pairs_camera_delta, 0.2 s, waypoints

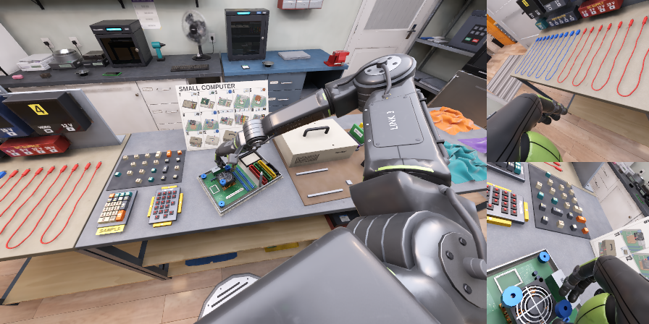R -63 20 642, 1 67 74, -88 -35 32, 28, tips 15 25 124, 24 68 125, 6 68 125, -10 40 66, -22 39 59. L -568 244 254, 0 67 74, 89 34 -31, 96, tips 15 12 123, 21 -106 124, 4 -106 125, -13 -107 122, -28 -104 102. Base. Head -28 48. Camera 572, 0 -67 -74

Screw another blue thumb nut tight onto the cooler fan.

R: position x=-2 y=-1 z=+1 rotation rx=-0.1 ry=-1.5 rz=-1.2 grip=+1 thumb thumb_x=+0 thumb_y=+0 thumb_z=+0 index index_x=+0 index_y=+1 index_z=+0 middle middle_x=+0 middle_y=+1 middle_z=+0 ring ring_x=+0 ring_y=+0 ring_z=+0 little little_x=+0 little_y=+0 little_z=+0 | L: position x=-1 y=-1 z=+0 rotation rx=+0.1 ry=+0.3 rz=+0.6 ring ring_x=+0 ring_y=+0 ring_z=+0 | base forward=+0 left=+0 turn_left=+0.0 | head pan=+0.4 tilt=+0.0
